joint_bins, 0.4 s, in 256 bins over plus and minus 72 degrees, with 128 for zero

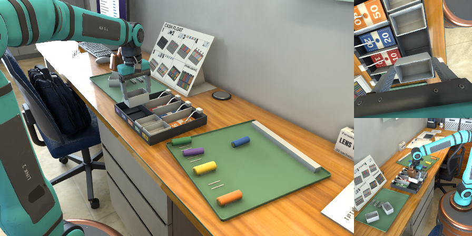R joints -45 -7 115 -2 69 -54, 428 365 119, 5 2 -100, -98 -17 -6, 87. Camera 198 -577 561, 34 80 -50, 92 -39 0

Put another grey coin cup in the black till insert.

133 125 134 127 126 121 179
